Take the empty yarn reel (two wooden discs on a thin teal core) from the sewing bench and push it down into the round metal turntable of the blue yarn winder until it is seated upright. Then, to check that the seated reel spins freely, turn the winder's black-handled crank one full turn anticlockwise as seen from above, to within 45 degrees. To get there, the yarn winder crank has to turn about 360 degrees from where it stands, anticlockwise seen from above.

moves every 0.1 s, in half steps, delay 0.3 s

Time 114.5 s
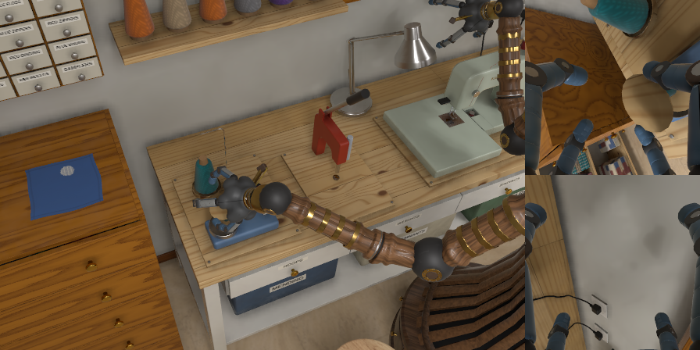C548 R680756664478561576550440563195t500390679i609500679m500609679r391500679e707788539 L465792486440563550580539546096t500563679i554500677m500447677r437497679e604771418

hold
hold
L502500501
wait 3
L492506495503500495500
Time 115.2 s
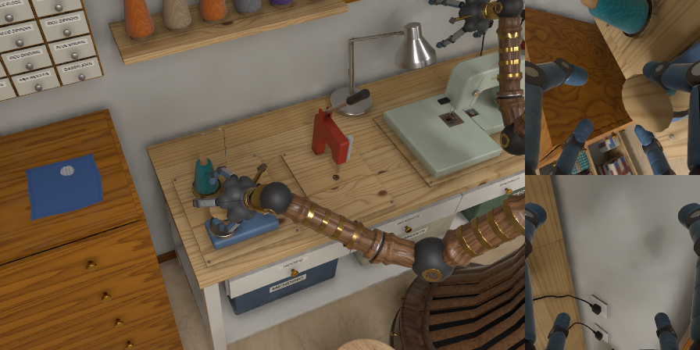C548 R680756664478561576550440563195t500390679i609500679m500609679r391500679e707788539 L465792486440563550580539546096t500563679i554500677m500447677r437497679e604771418

L482516491505500492500
L486516492
L495510492
L498504492
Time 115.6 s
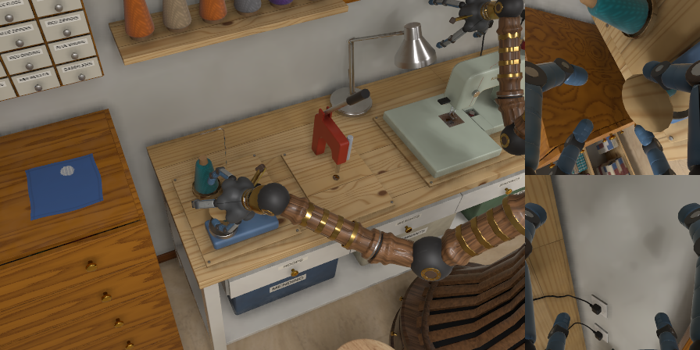C548 R680756664478561576550440563195t500390679i609500679m500609679r391500679e707788539 L464793486442563551581536547096t500563679i554500677m500447677r437497679e603770418

L498502492
L500500493496500502500
L502500497492500505500
L505502503489500507500
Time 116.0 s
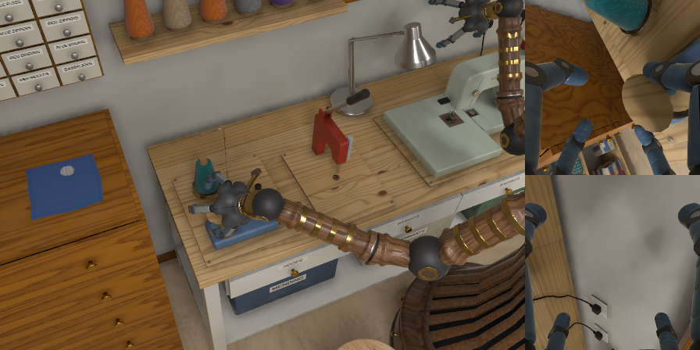C548 R680756664478561576550440563195t500390679i609500679m500609679r391500679e707788539 L462796484443564551581535547096t500563679i554500677m500447677r437497679e601769418

L508504510488500509500
L510504514485500509500
L511504516484500511500
L510506514488500509500
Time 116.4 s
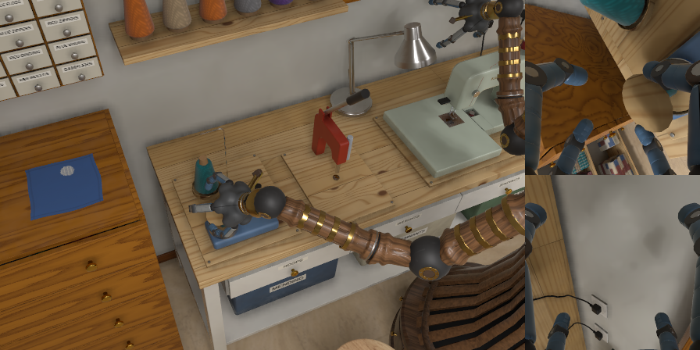C548 R680756664478561576550440562195t500390679i609500679m500609679r391500679e707788539 L462797484440565548580541545096t500563679i554500677m500447677r437497679e602769418

L510508511491500506500
L506506506
L504506500
hold
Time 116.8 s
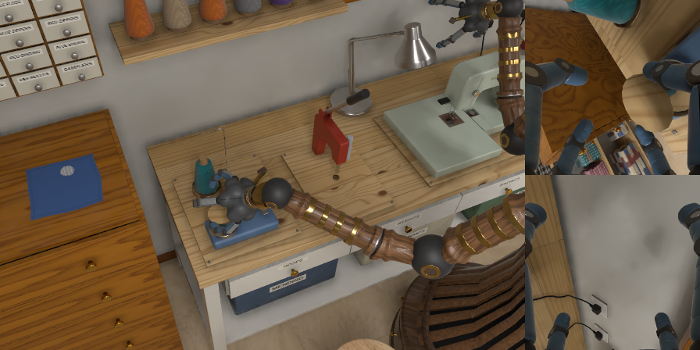C548 R680756664478561576550440563195t500390679i609500679m500609679r391500679e707788539 L464798487436565541577550540096t500563679i554500677m500447677r437497679e604771420

L499504497
hold
hold
L499502497t500497500r504504500
Lt500501500r501500500
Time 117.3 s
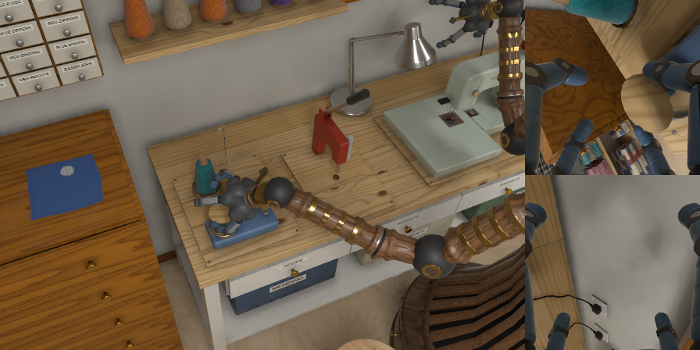C548 R680756664478561576550440563195t500390679i609500679m500609679r391500679e707788539 L465799488436565540576551539096t500563679i554500677m500447677r438496678e605771421

L501500498i501500500m500499500r499500500
L501498498t500501500i502500500m500498500r498501500
L501496498t500502500i503500500m500497500r497501500
L501494498t500503500i504500500m500496500r497501500
Lt500509500i513500501m500486501r491503500
L501494498t500512499i518500501m500481501r487503500
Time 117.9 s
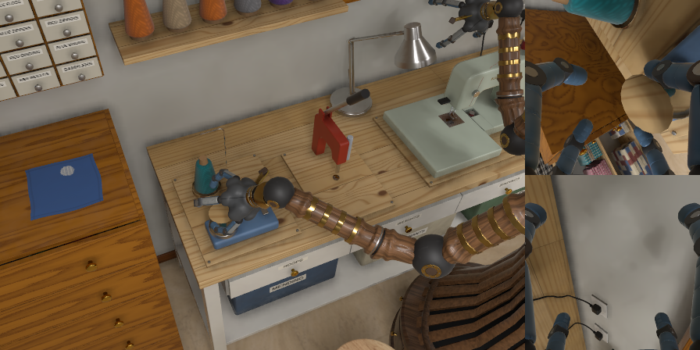C548 R680756664478561576550440563195t500390679i609500679m500609679r391500679e707788539 L464799488436565540576551539099t500565679i555500677m500446677r437495678e605771421

Lt500507500i515500501m500484501r491503500
L501492498
L501482498
L503470499500498500500i502500500m500498500
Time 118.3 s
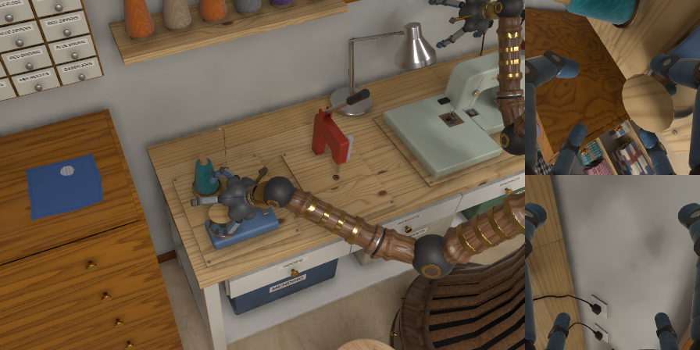C548 R680756664478561576550440563195t500390679i609500679m500609679r391500679e707788539 L464799488436565540576551539125t500575679i570500678m500431678r426498678e605771421

L508464503498496499500
L516464508498494496500t500497500i497500501m500503501r503500501
L531474522498492496500t500492500i491500501m500509501r509500501
L547488534497488493500t500488500i488500500m500512500r512500500
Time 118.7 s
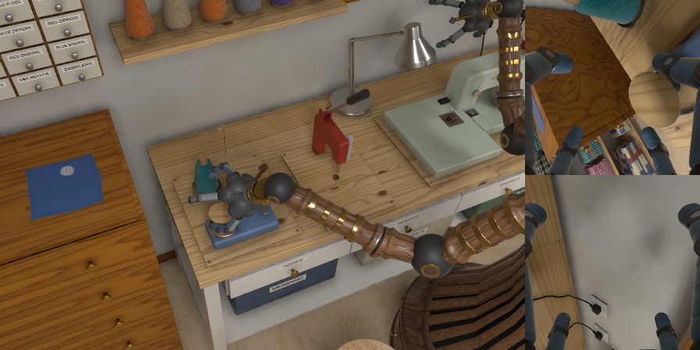C548 R680756664478561576550440562195t500390679i609500679m500609679r391500679e707788539 L465794488435565539576551540131t500576679i575500678m500425678r425500678e605771421

L557498540495484492500t500488500i488500500m500512500r512501500
L559498541495482492500t500488500i488500500m500512500r512500500e514506523
L559502541495480492500t500488500i488500500m500512500r512500500
L556502539494480491500t500488500i488500500m500512500r512500500
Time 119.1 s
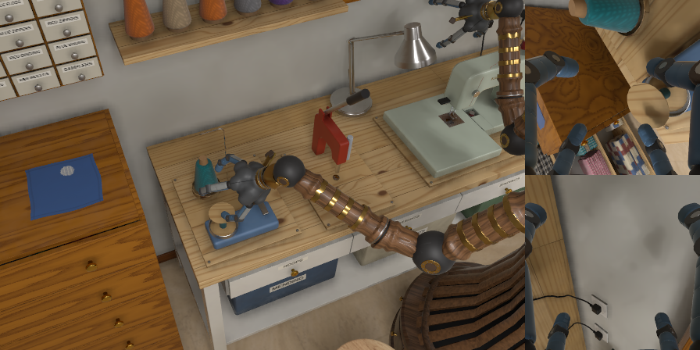C548 R680756664478561576550440562195t500390679i609500679m500609679r391500679e707788539 L472790493435568533575549545112t500566679i566500679m500434679r434500679e606772424

L555504541494484491500t500487500i487500500m500513500r512500500
L547504534494486494500t500487500i487500500m500513500r512500500
L529504518t500487500i487500500m500513500r512500500
L510500504t500487500i487500500m500513500r513500500
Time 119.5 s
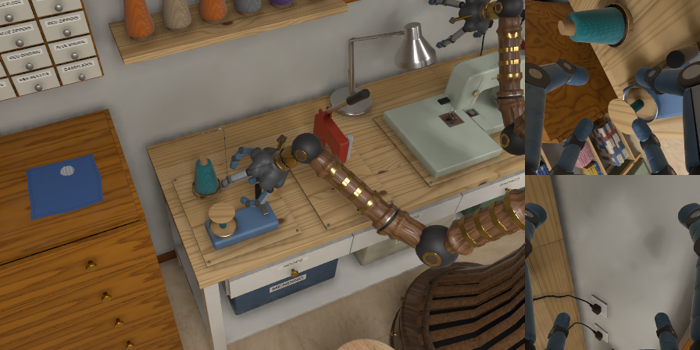C548 R680756664478561576550440562195t500390679i609500679m500609679r391500679e707788539 L485791502436573521571546553082t500550679i551500679m500449679r448500679e610773429

Lt500487500i487500500m500513500r513500500
Lt500494500i488500500m500513500r513500500
Lt500494499i493500499m500507499r506500499
Li495500499m500505499r506500499
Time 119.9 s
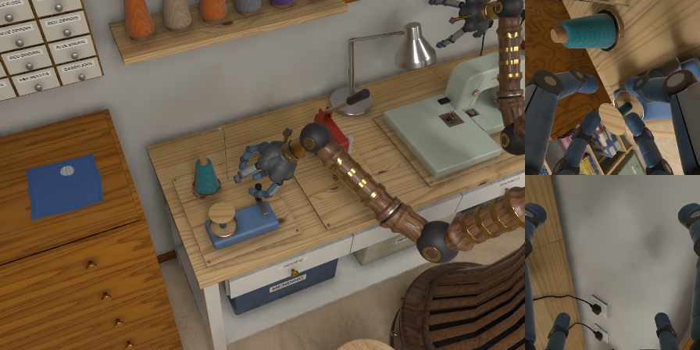C548 R680756664478561576550440563195t500390679i609500679m500609679r391500679e707788539 L490791506436575517569546556049t500533679i535500680m500465680r463500679e612774433

L508500503501498498500t500496499i495500498m500505498r505500498
L519502512501496498500t500499500i498500500m500502500r501500500
L527504517498496499500t500497499i495500498m500505498r504500498
L529506518498494499500t500500501i501500501m500499501r500500501
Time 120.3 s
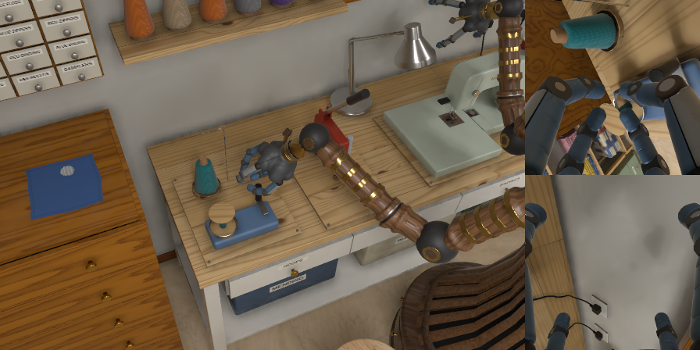C548 R680756664478561576550440563195t500390679i609500679m500609679r391500679e707788539 L490792506436575517569546556031t500525678i526500679m500474679r473500679e612774433

L529510518499494497500
L525518516499496497500
L520526510i501500500
L511532505m500499500
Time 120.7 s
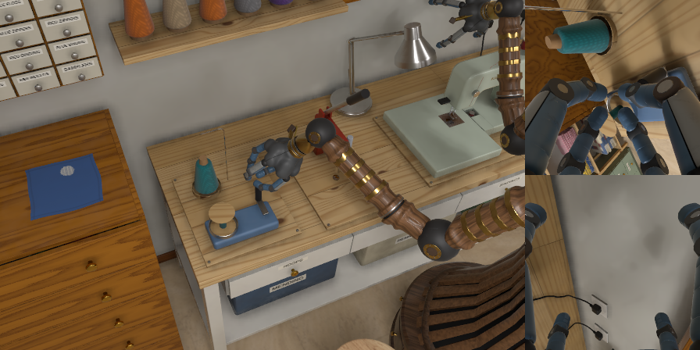C548 R680756664478561576550440563195t500390679i609500679m500609679r391500679e707788539 L495793510437576514567546558027t500524679i523500678m500477678r475500678e613774434

L504534500
L501534498
L502532497
L502530497
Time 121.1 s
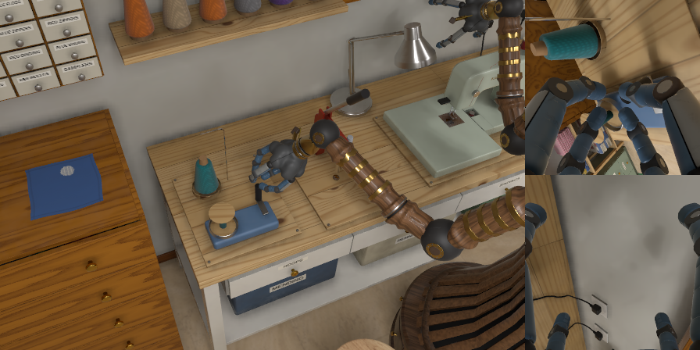C548 R680756664478561576550440563195t500390679i609500679m500609679r391500679e707788539 L499799512437577513567545559030t500525679i525500679m500475679r475500679e616775435

L501528498
L499522497
L502520497r501501500
L501518498m499502499
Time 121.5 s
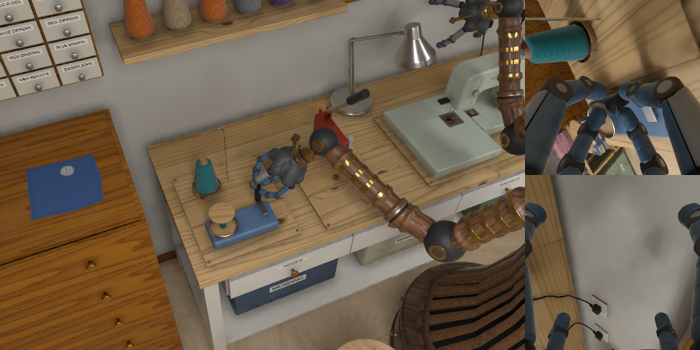C548 R680756664478561576550440563195t500390679i609500679m500609679r391500679e707788539 L499807512437577513567545559030t500525679i525500679m500475679r475500679e618776435

L500510500
hold
L501500498m500502499
hold
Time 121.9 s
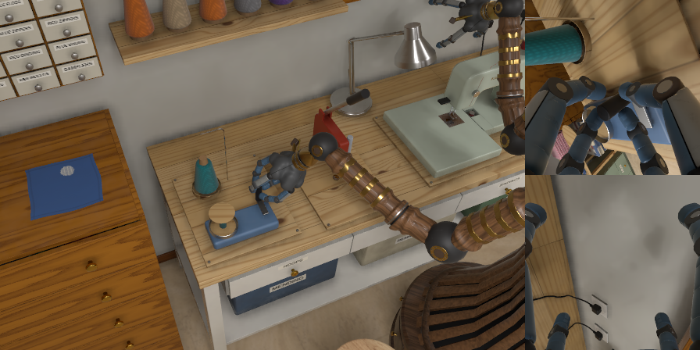C548 R680756664478561576550440563195t500390679i609500679m500609679r391500679e707788539 L499811512437577513567545559031t500525679i525500679m500474679r475500679e619777435

Lm499503499
L498500496r502501499
L492502495
L480502490
L472500485
L466498474
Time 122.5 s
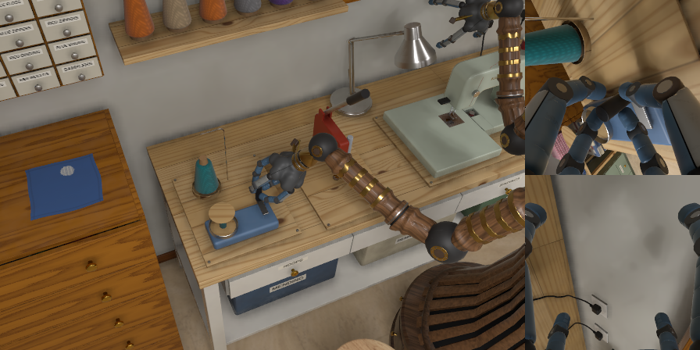C548 R680756664478561576550440563195t500390679i609500679m500609679r391500679e707788539 L498811512437577513567545559030t500525679i525500679m500475679r475500679e619777434

L464498463m501502500
L470498453m501500500e488498481
L480498445t500500499m501499500e497504475
L494498442r501499500
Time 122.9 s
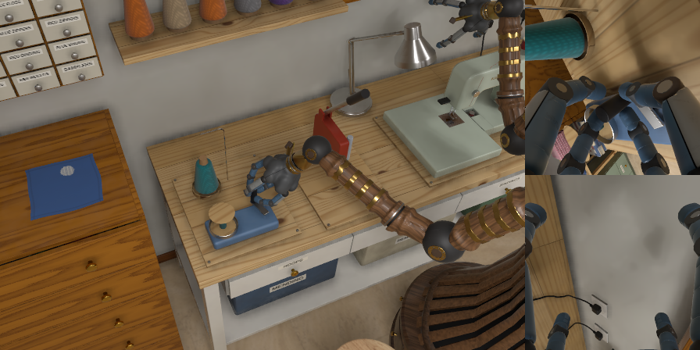C548 R680756664478561576550440563195t500390679i609500679m500609679r391500679e707788539 L493812509437577513567545559029t500525679i525500679m499476678r475501679e616776434

L507498443t500499499
L518498445
L527498449r499500500
L535500456
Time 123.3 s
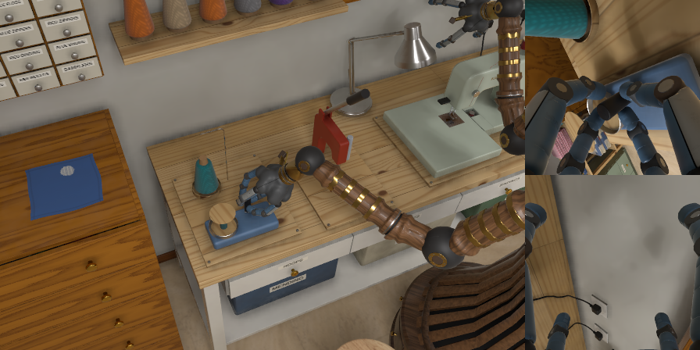C548 R680756664478561576550440563195t500390679i609500679m500609679r391500679e707789540 L489812498437577513567545559030t500526679i525500679m500476678r476500678e616777429

L544500464
L551500475i498500499
L555498487
L556500497
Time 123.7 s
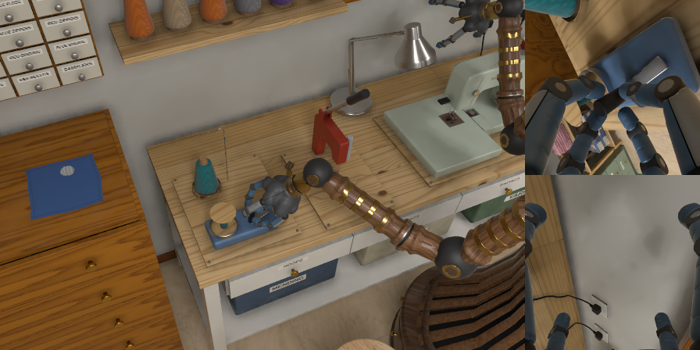C548 R680756664478561576550440563195t500390679i609500679m500609679r391500679e707788540 L494811488437577513567545559030t500525679i526500679m500476678r475500679e625781425

L556500509i498500499
L550500522i497500499
L545500533i499500500m503503499
L538500545500500500500m505505498
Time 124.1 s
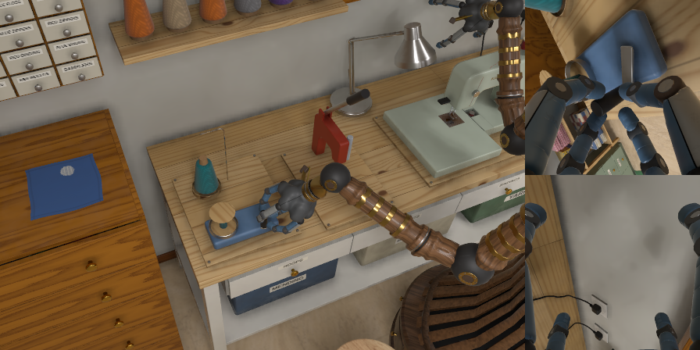C548 R680756664478561576550440563195t500390679i609500679m500609679r391500679e707788540 L505811484437577513567545559032t500525679i526500679m499474679r475500679e636785422

L530502554m506506498
L517500556i501500500m505505498
L508498555m504504499
L496498552
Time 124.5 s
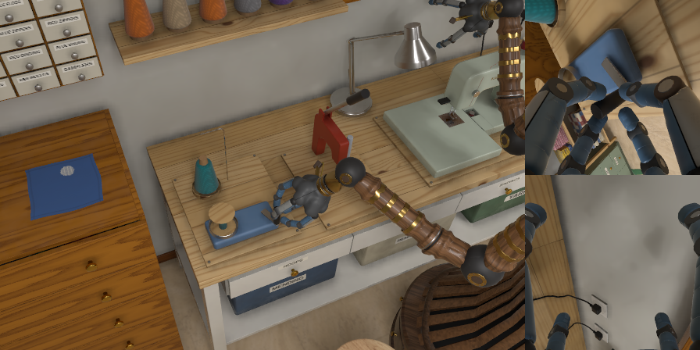C548 R680756664478561576550440562195t500390679i609500679m500609679r391500679e707788540 L515811490437576513567545559033t500525679i524500679m497473679r475500679e641787423

L485498550
L476498546
L467498541i499500500m501502499
L459496531
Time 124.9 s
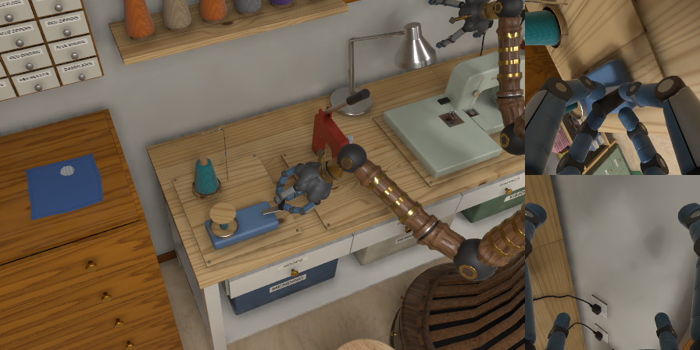C548 R680756664478561576550440563195t500390679i609500679m500609679r391500679e707788540 L517812503437577512567545559029t500525679i526500679m501476679r475500679e637785427

L453496523
L450498512
L454498502m506506498e459480505
R499498497 L462500497m508506498
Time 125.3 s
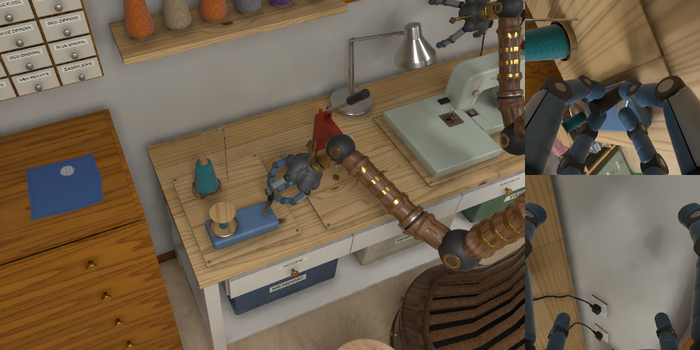C548 R680756664478561576550440563195t500390679i609500679m500609679r391500679e707788540 L510812511437577512566546559032t500525679i526500679m499473680r475500679e627781432

L471498494m508506498
L484498492m502502499
R502498497 L493498493r502500500
Lm499501500r503500500
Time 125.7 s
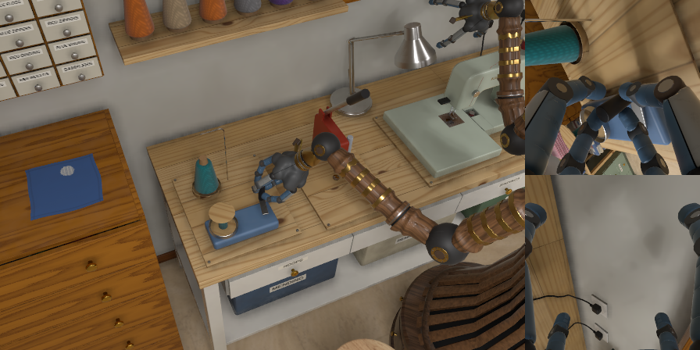C548 R680756664478561576550440562195t500390679i609500679m500609679r391500679e707788539 L500812513437577512567546559029t500525679i525500679m501476679r474500679e619777434

hold
Lr504499499
Lt500501500i501500500m498499499r503499499
L501492498t500507500i507500500m498493499r496499499
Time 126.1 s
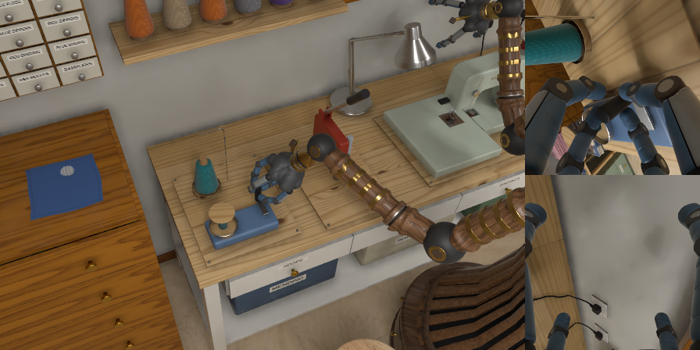C548 R680756664478561576550440563195t500390679i609500679m500609679r391500679e707788539 L497812512437577512567545559029t500525679i525500679m502476679r473500679e617776434

L501482498t500512500i512500500m498486499r489499498
L501466498t500516500i516500500m499480499r482500498
L502452497500498500500t500516500i517500500m500482500r481500499
L507434497t500510500m500489501r488501501
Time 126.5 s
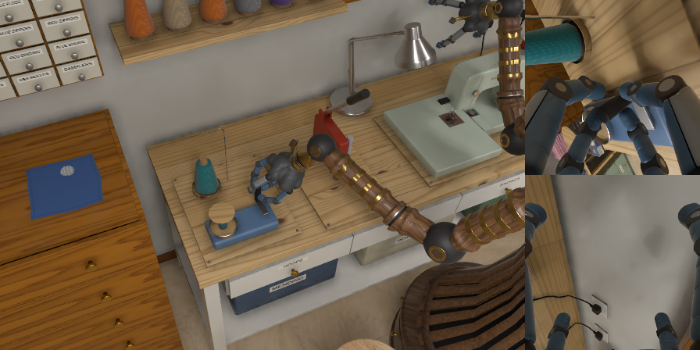C548 R680757664478561576550440563195t500390679i609500679m500609679r391500679e707788539 L498811512437577513567545559034t500527679i526500679m501474678r472500680e617776434

L514422497m500496501r495500501
L524416499
L535416501
L542420500
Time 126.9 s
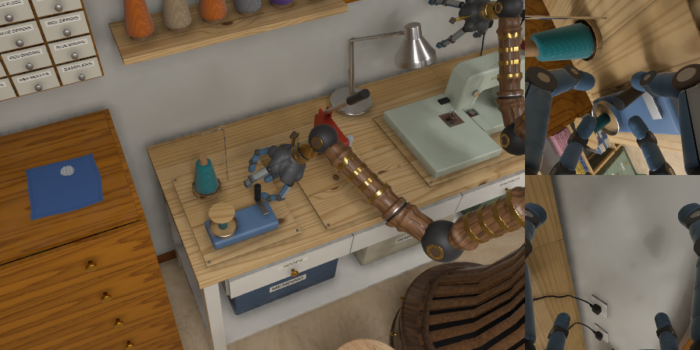C548 R680757664478561576550440563195t500390679i609500679m500609679r391500679e707788539 L498801512437576512566545559073t500546679i545500679m500454678r453500678e616775435

L544428501e490494505
L540440499
L534450498
L529458499
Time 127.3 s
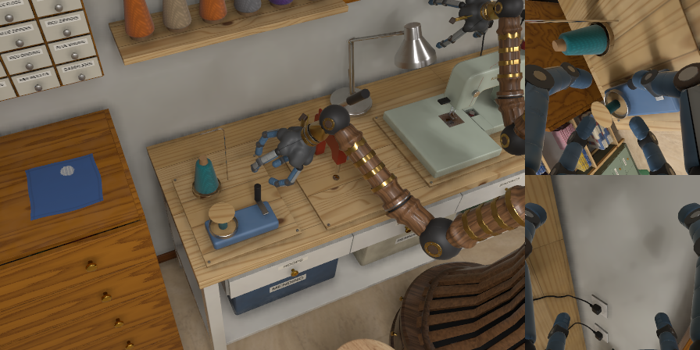C548 R680757664478561576550440563195t500390679i609500679m500609679r391500679e707788539 L505783513437576513566545559074t500547679i547500679m500453679r452500679e615775436

L522466499
L514478500
L507490497
hold
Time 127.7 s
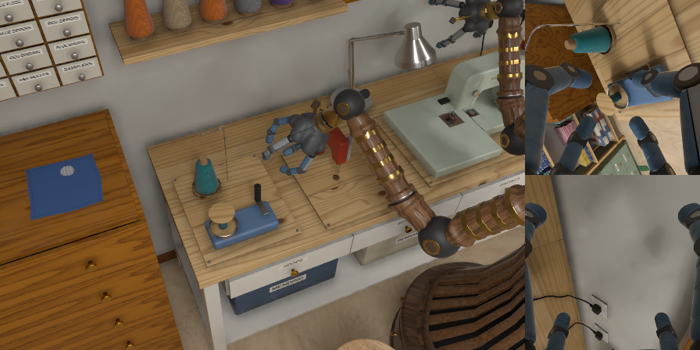C548 R680757664478561576550440563195t500390679i609500679m500609679r391500679e707788539 L513772513437576513566545559074t500547679i547500679m500453679r452500679e614774437

hold
hold
hold
hold
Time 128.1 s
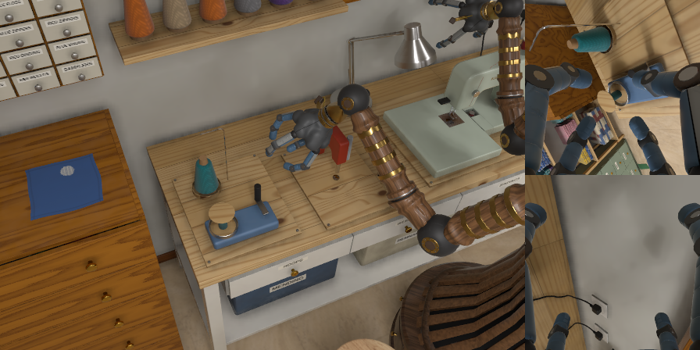C548 R680757664478561576550440563195t500390679i609500679m500609679r391500679e707788539 L514769513437577512566545559074t500547679i547500679m500453679r452500679e614774438

hold
hold
hold
hold
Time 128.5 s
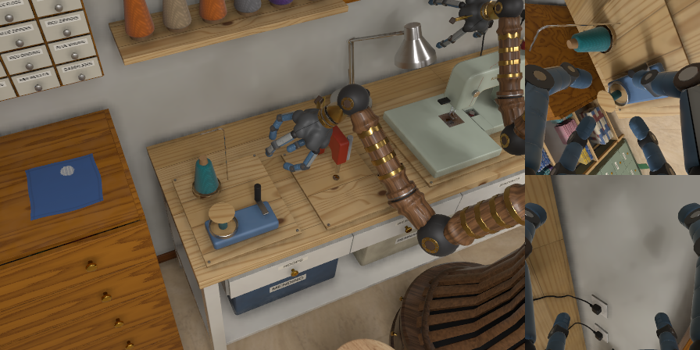C548 R680757664478561576550440563195t500390679i609500679m500609679r391500679e707788539 L514769513437577512566545559074t500547679i547500679m500453679r452500679e614774438

hold
hold
hold
hold
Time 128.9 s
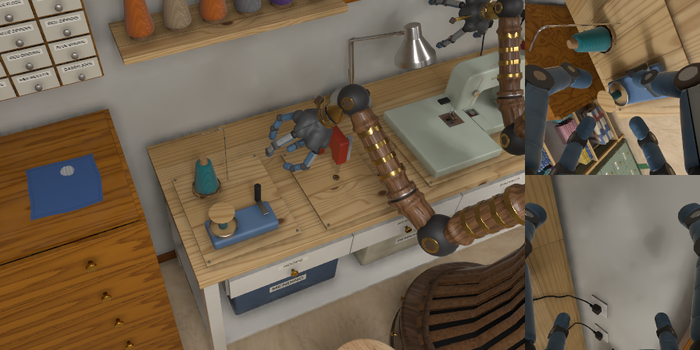C548 R680757664478561576550440563195t500390679i609500679m500609679r391500679e707788539 L514769513437577512566545559074t500547679i547500679m500453679r452500679e614774438

done
